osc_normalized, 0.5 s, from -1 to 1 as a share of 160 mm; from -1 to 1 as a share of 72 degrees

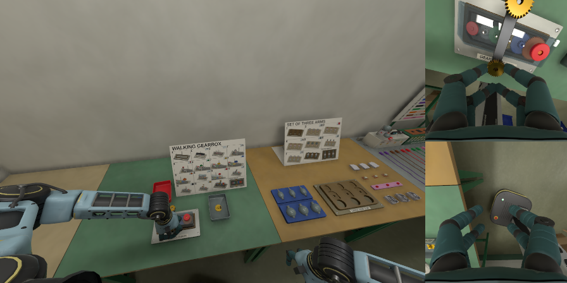R 262 -255 128, -1 0 -100, -95 -32 1, 41, tips 19 -29 131, 19 28 131, -19 28 131, -19 -29 131. L 303 227 92, -4 -3 -100, 59 -80 0, 21, tips 19 18 130, 19 -19 131, -19 -6 127, -19 4 126. Base. Camera 137 16 779, 74 15 -66, 20 -98 0

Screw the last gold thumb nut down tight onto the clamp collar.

[0.000, 0.000, 0.000, 0.000, 0.000, 0.000, 0.26, 0.000, 0.000, 0.000, 0.000, 0.000, 0.000, 0.000, 0.000, 0.000, 0.000, 0.000, 0.000, -0.018, 0.046, 0.000, 0.000, 0.000, -0.344, 0.89, 0.000, 0.000, 0.000, 0.006, 0.000, -0.006, 0.000, 0.000, 0.000, 0.000, 0.000, 0.000, 0.000, 0.000, 0.000]
